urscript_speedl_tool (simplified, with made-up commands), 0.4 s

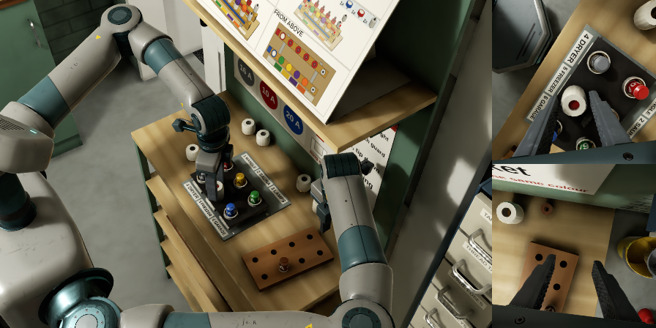R 196 1111 702, 7 100 5, 55 0 -84, 56. L -84 1131 866, 0 100 0, 25 0 97, 47. Base. Camera 1202, -1 77 64, 100 1 0

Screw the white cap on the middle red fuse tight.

right: speedl(in_tool([0.000, 0.000, 0.000, 0.00, 0.00, 0.00]), a=5)
right: rq_move(143)
left: speedl(in_tool([0.000, 0.000, 0.000, 0.00, -0.01, -2.07]), a=5)
left: rq_move(161)
set_base([0.000, 0.000, 0.000])
